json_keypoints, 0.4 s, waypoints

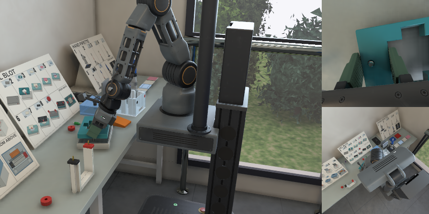R 322 272 68, 47 17 -87, 33 -94 0, 46. Base. Camera -199 1250 605, 24 -90 -37, -96 -27 4
{"arm": {"points": [265.4, 251.4, 171.5, 311.1, 302.6, 67.7, 332.9, 240.6, 67.5]}, "base": [0.0, 0.0, 0.000]}

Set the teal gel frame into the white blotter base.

{"arm": {"points": [264.4, 251.3, 153.3, 311.7, 298.1, 49.5, 330.7, 244.4, 49.5]}, "base": [0.1, 0.0, 0.000]}
